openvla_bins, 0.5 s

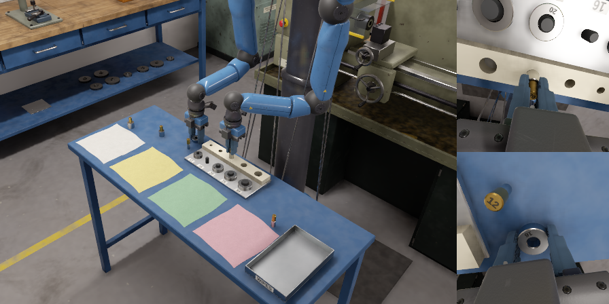R -137 -59 1970, -3 80 60, -75 -41 51, 39. L 13 -8 1813, -3 80 60, -75 -41 51, 13. Base. Camera 1141, 3 -80 -59

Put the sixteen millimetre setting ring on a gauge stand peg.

128 128 128 128 128 128 79 128 131 130 128 128 128 1 128 128 128
